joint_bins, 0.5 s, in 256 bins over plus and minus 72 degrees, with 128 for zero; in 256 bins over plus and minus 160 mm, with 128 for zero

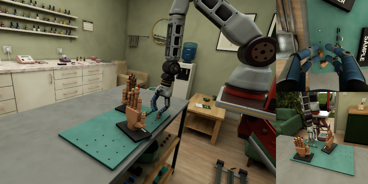R joints -13 47 135 145 12 -133, 564 118 71, 9 14 -99, 100 1 10, 17, tips 18 -16 146, 18 16 147, -18 16 147, -18 -16 146. Torso joints 557. Camera 269 859 412, 49 -82 -30, -84 -53 9

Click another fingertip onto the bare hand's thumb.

127 132 127 140 130 117 34 128 128 128 128 127 128 128 127 128 128 128 128 128
